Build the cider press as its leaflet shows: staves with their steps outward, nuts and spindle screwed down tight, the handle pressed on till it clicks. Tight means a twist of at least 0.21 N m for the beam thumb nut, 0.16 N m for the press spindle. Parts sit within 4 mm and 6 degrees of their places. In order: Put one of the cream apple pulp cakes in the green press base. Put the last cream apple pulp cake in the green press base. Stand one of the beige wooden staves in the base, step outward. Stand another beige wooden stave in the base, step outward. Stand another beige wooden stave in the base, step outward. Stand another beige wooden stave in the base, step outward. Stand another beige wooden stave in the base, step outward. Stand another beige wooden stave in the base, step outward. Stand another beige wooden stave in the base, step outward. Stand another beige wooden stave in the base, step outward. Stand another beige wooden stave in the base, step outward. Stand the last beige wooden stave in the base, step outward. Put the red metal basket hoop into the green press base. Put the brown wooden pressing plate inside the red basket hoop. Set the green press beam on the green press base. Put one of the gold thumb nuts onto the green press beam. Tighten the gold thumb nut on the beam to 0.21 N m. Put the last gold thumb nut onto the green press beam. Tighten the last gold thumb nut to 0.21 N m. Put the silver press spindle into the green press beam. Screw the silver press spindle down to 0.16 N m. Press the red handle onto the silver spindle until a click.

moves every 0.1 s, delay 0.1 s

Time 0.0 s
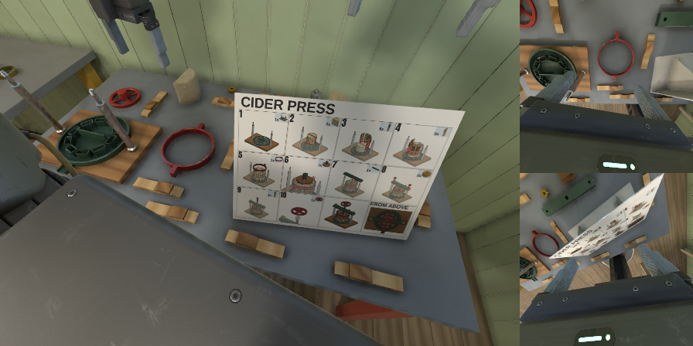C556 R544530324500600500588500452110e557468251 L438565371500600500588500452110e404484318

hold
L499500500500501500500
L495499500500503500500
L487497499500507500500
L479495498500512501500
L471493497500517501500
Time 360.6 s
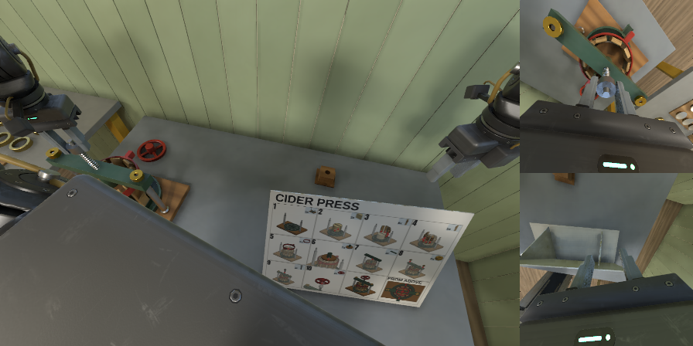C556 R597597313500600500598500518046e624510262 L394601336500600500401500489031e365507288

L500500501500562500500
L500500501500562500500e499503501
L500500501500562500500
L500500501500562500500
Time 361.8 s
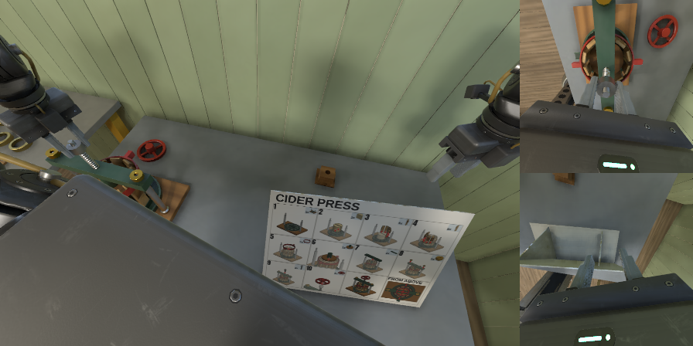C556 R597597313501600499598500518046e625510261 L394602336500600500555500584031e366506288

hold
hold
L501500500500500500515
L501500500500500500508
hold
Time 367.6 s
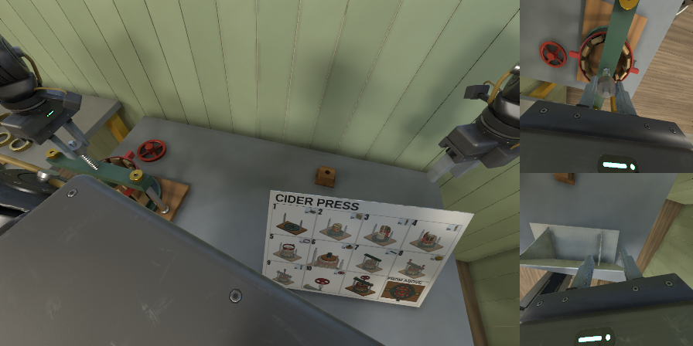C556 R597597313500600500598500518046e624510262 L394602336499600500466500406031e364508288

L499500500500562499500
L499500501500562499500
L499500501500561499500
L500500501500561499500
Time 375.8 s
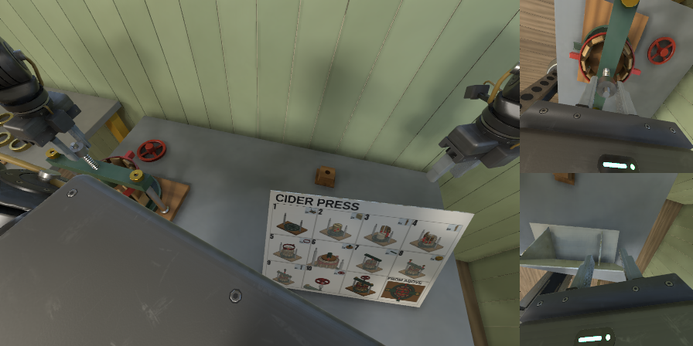C556 R597597313500600499598500518046e624510261 L393604336500600500527500596032e365508289

hold
L500500500500502500515
hold
hold
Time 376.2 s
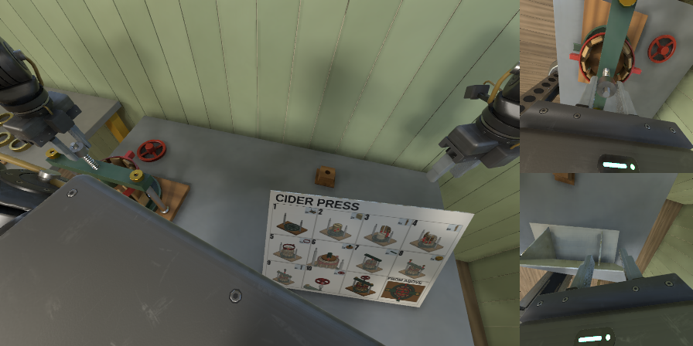C556 R597597313500600499598500518046e624510261 L393604336500600500529500596035e365508289

hold
hold
hold
L500481500500500500508
L496465502500499500500
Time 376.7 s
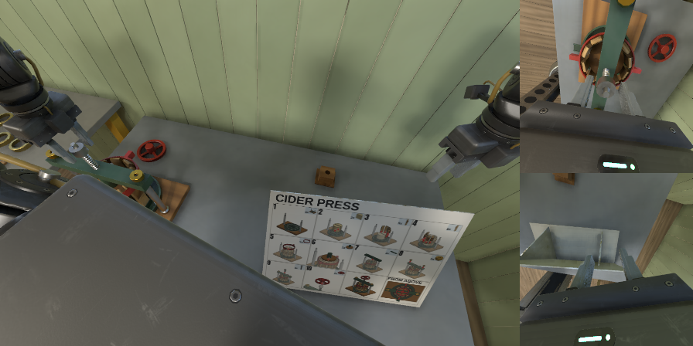C556 R597597313500600499598500518046e624510261 L393604336500600500530500595046e365508289

L482467513502497501500
L468487526504494500500
L469517537506491498500
L479539545506489495500
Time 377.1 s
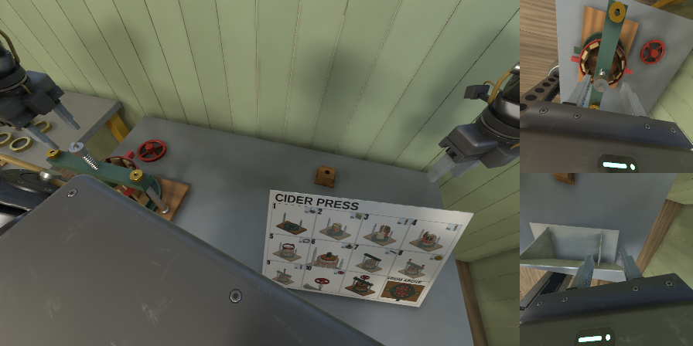C555 R597597313500600500598500518046e624510262 L387594341500600502526498596054e366503286

L494552546505488494500
L503554546505488494500
L510554545504488495500
L512553545503488496500
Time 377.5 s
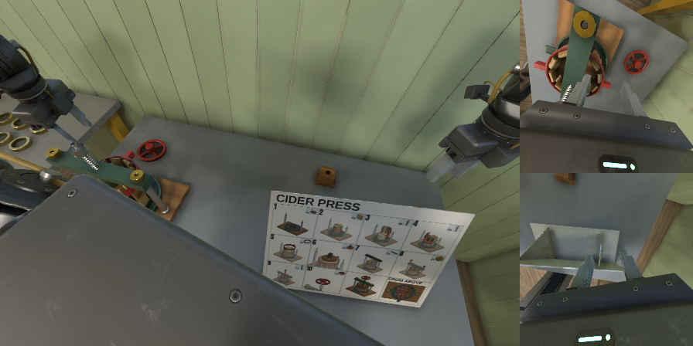C556 R597597313501600499598500518046e625510261 L384613359507599510509490599054e363522300

L512553547500488498500
L511551546498488500500
L510542538497489501500
L508532529496491502500
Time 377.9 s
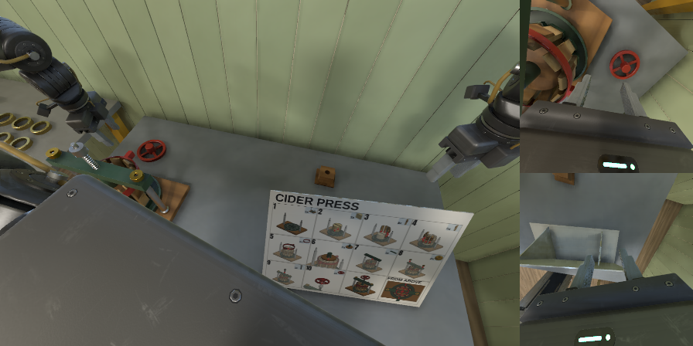C556 R597597313501600500598500518046e625510261 L388632377508599510494491599054e365547316

L507524523496493502500
L508523521496494502500e524544528
L508525523496494503500e528527531
L508527529496493504500e534518535
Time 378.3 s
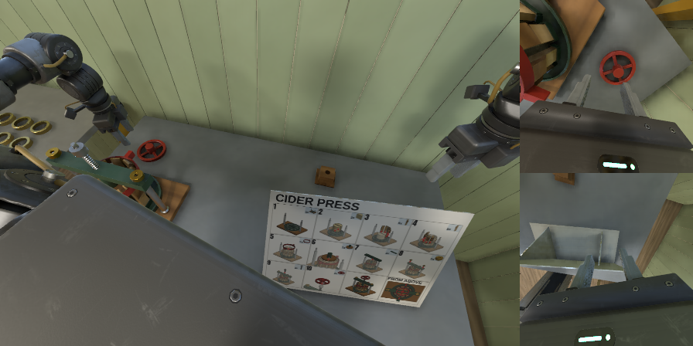C556 R597597313501600500598500518046e624510262 L390641385506600506485495599054e371563324

L509529531495492505500e543519540
L508522526497494504500e536512532
L505511513498497503500
hold
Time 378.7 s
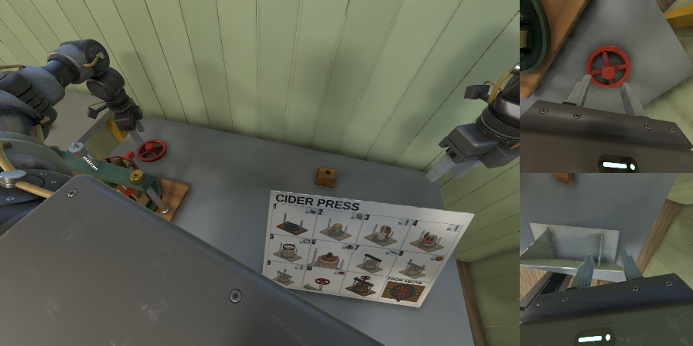C556 R597597313501600499598500518046e624510261 L393651395501600500476501597054e385569337

hold
hold
hold
L501503501
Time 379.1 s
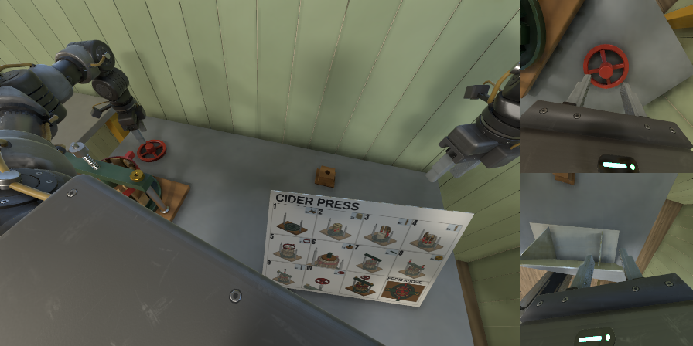C556 R597597313501600500598500518046e625510262 L393652396500600500476500597054e387570339

L500517500501500500500
L500531499e503507500
L500538498e506509503
L501534500e508509503
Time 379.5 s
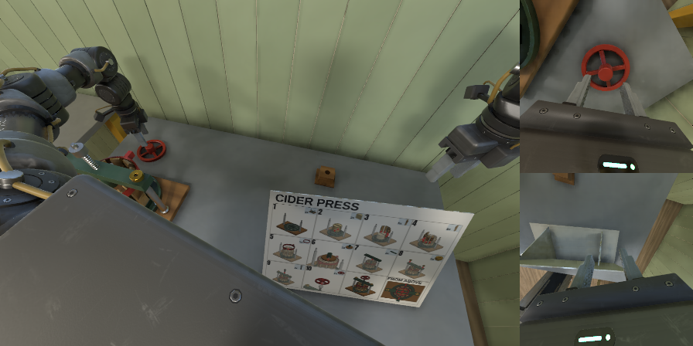C556 R597597313500600500598500518046e624510262 L393659396500600500476500597054e388572340

L500527500
L500520500
L500511500
hold
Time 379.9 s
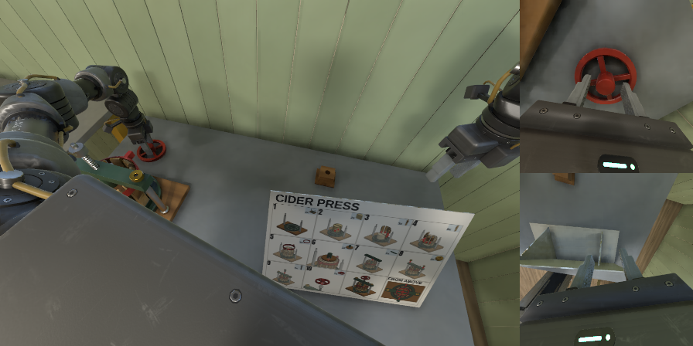C556 R597597313500600499598500518046e624510261 L393669396500600500476500597054e391576341

hold
hold
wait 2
L500499499500500500460
L500499499500500500460
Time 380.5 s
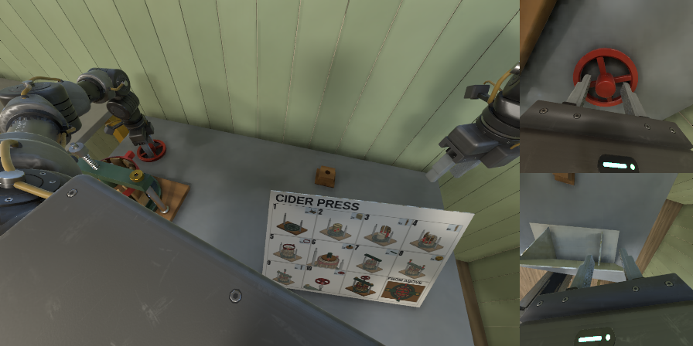C556 R597597313500600499598500518046e624510261 L393669396500600500476500597054e391576340

L500500500500500500460
L500500500500500500460
L500500500500500500463
hold
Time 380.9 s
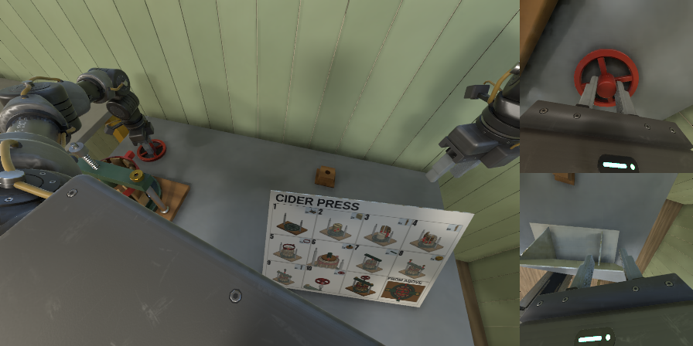C556 R597597313500600499598500518046e624510261 L393669396500600500476500597031e391576340

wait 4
L500482499501499500500
L499463496501498499500
L496446490503494497500
L494440482505491495500
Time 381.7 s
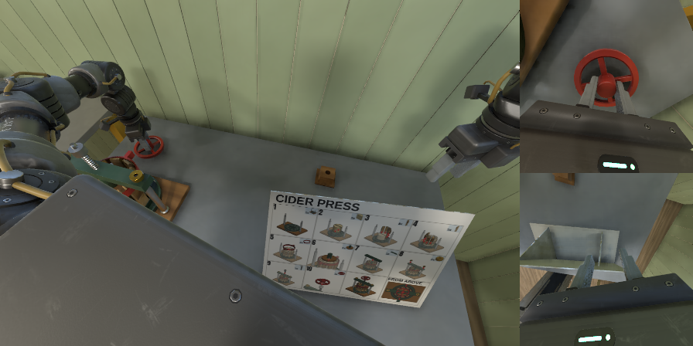C556 R597597313500600499598500518046e624510261 L393659394501600502473498596031e384570336

L491439474506489494500
L491439471506489494500
L492441469505490494500
L493441468504490495500
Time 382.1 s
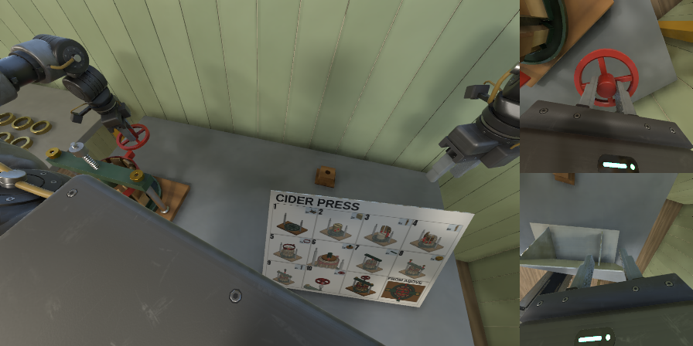C556 R597597313500600499598500518046e625510262 L390639386506599510461493592031e371558325

L495442467502490496500
L496441467500489497500e484464465
L498441467499489499500e490460470
L500441467498489500500e495453472
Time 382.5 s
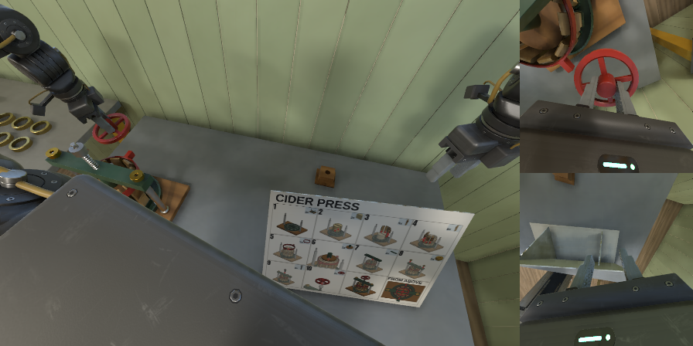C556 R597597313501600499598500518046e625510261 L387614372509599514447493584031e361540307

L502441466497489501500e501443472
L504441465496490501500e508433471
L506445460495490502500e516425468
L509452454494491502500e524424465
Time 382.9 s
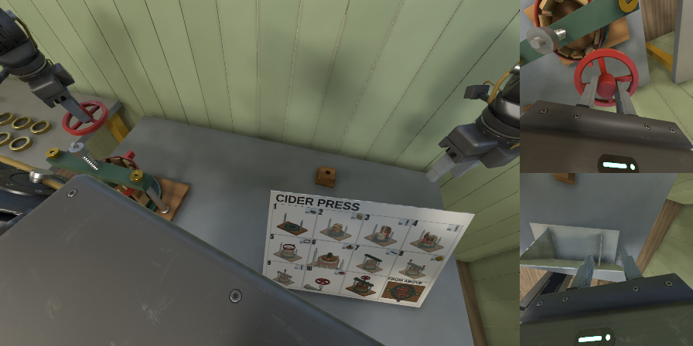C556 R597597313501600499598500518046e625510261 L388593359505599511436495576031e363516295

L513466446492490503500e527431463
L516481443492489502500e521453466
L514502456493491501500
L508517474496494500500
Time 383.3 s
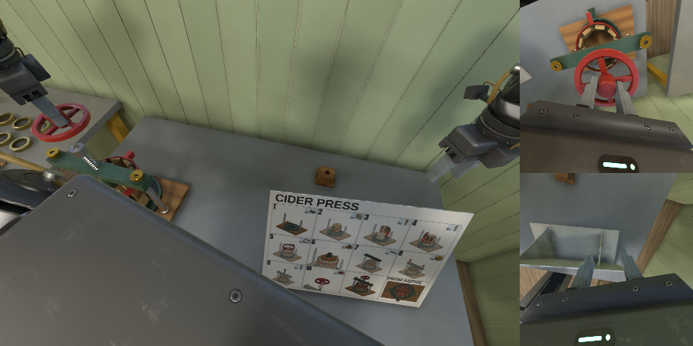C555 R597597313500600500598500518046e624510262 L393585340500600502426498568031e369498283

L502519490
L500510498499499500500
L501501500
hold
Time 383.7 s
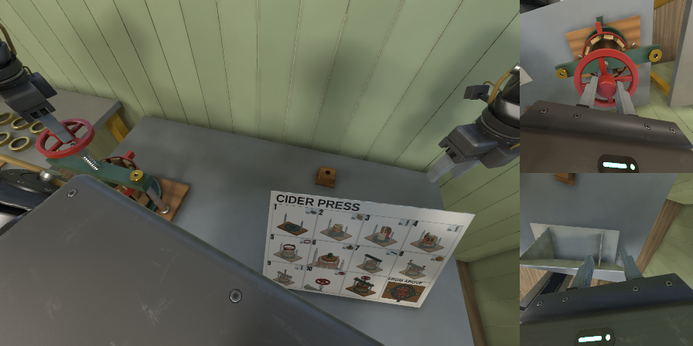C556 R597597313501600499598499518046e625510261 L394590337500600500425500566031e369500283

hold
hold
L499504500
L499508499
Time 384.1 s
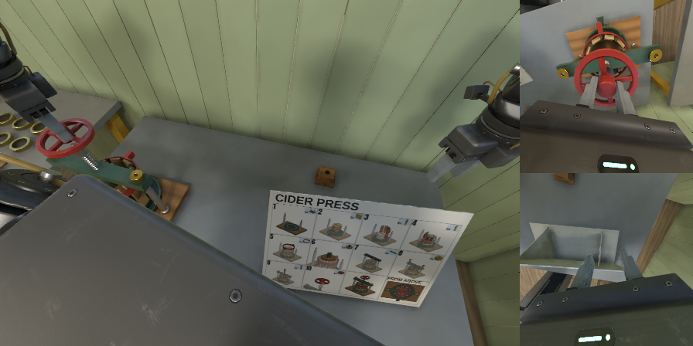C556 R597597313500600500598500518046e624510262 L394590337500600500425500566031e368500284

L500508499
L500506499
L501506499
L500508499
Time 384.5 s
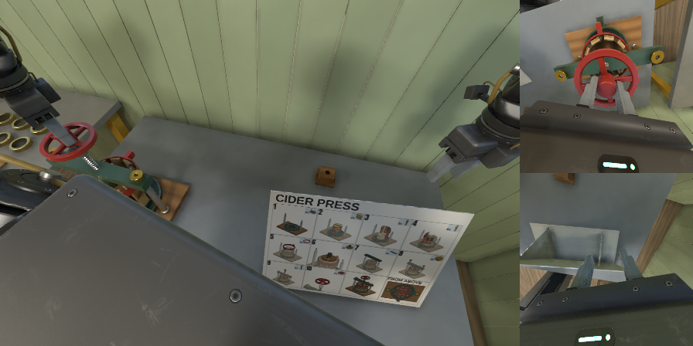C556 R597597313500600499598500518046e624510261 L393593336500600500425500566031e368501284

L500508500
L500508500
L500507500
L500507500
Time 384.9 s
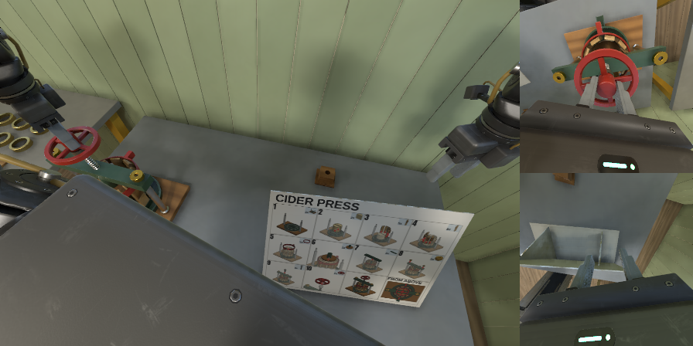C556 R597597313500600499598500518046e624510261 L394596336500600500425500566031e367504286

hold
hold
hold
L499501500
L499499500
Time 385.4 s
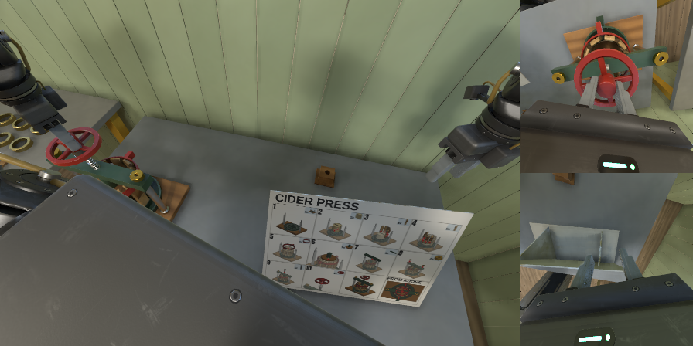C556 R597597313500600500598500518046e624510262 L393596337500600500425500566031e366504286

L500498500
hold
hold
hold
L500499500500501500525
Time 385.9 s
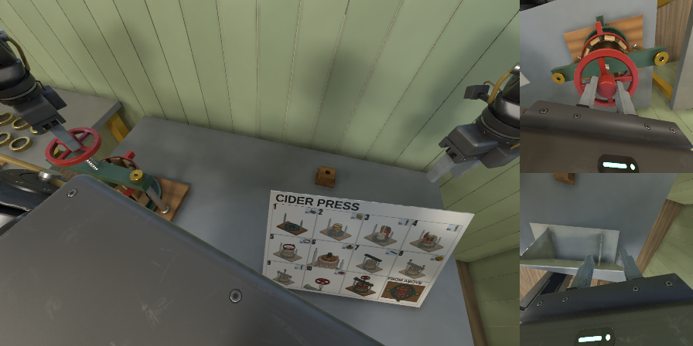C556 R597597313500600499598500518046e624510261 L394596336500600500425500566031e366504286

L500500500
hold
hold
hold
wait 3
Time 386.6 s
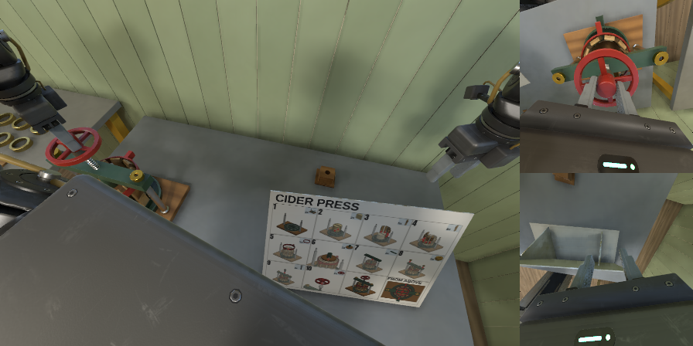C556 R597597313500600499598500518046e624510261 L394596336500600500425500566048e366504286

L500500500
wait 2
L500483500
L498466501
L486460510499499499500
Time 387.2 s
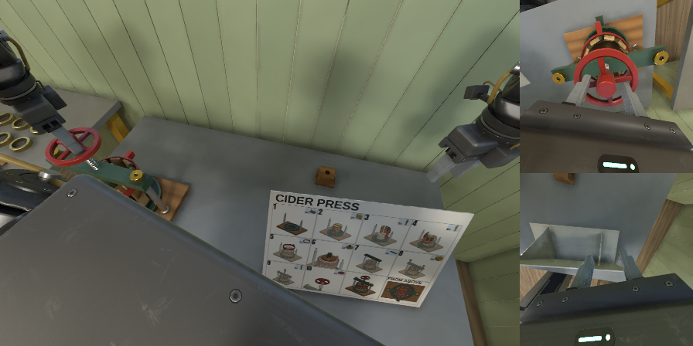C556 R597597313501600499598500518046e625510261 L394593336500600500426500567056e368500283

L473468518498499498500
L458478527
L449484530
L443486529501500501500
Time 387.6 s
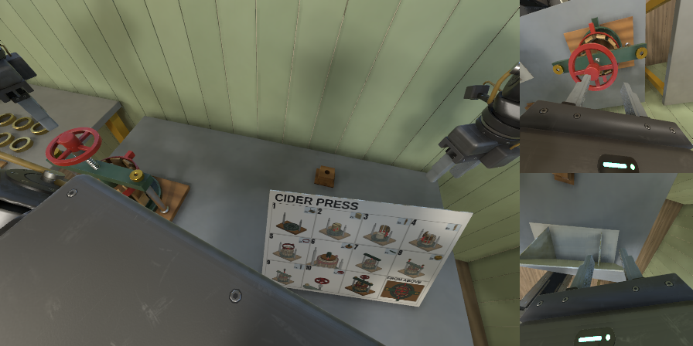C555 R597597313500600500598500518046e624510262 L384582343502600499425502566056e370497285

L445485524502500502500
L463488514
L484494505
hold
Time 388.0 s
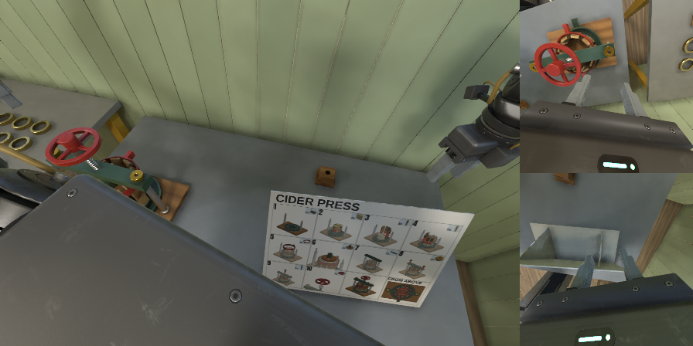C556 R597597313501600499598500518046e625510261 L366577352501600500425501566056e374494290

hold
hold
hold
hold
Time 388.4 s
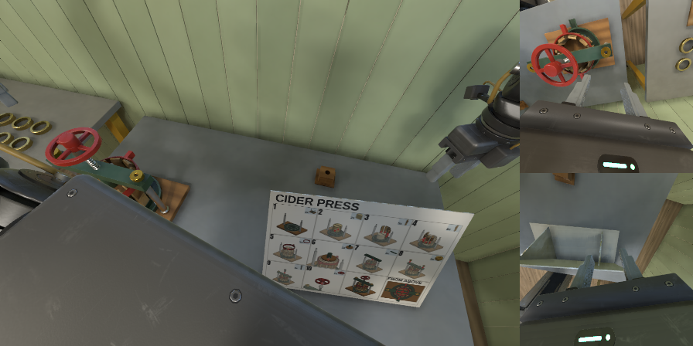C556 R597597313500600499598500518046e624510261 L365577352501600500425500566056e374494291

hold
hold
hold
hold
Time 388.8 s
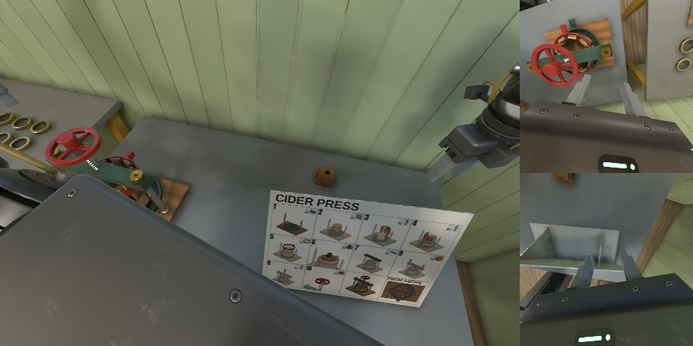C556 R597597313500600499598500518046e624510261 L365576352500600500425500566056e374494291

done
